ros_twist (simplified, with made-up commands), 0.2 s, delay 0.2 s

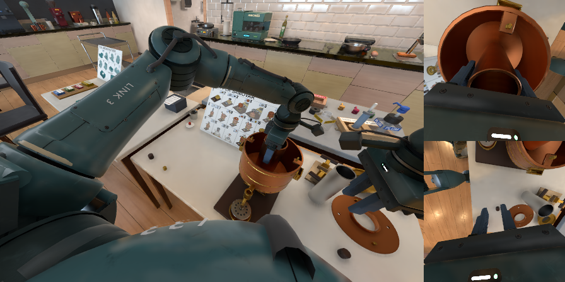R 330 -200 310, 1 1 -100, 100 8 1, 28. L 492 -45 220, 0 0 -100, -96 28 0, 81. Base. Head 22 45. Camera 105 30 604, 66 26 -70, 37 -93 0

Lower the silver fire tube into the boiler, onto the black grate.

right_twist: {linear: {x: 0.016, y: -0.007, z: 0.013}, angular: {x: 0.00, y: 0.00, z: 0.00}}
right_gripper: {position: 0.028}
left_twist: {linear: {x: 0.001, y: -0.004, z: 0.020}, angular: {x: 0.00, y: 0.00, z: 0.00}}
left_gripper: {position: 0.090}
cmd_vel: {linear: {x: 0.000, y: 0.000}, angular: {z: 0.00}}
head: {pan: 0.00, tilt: 0.00}
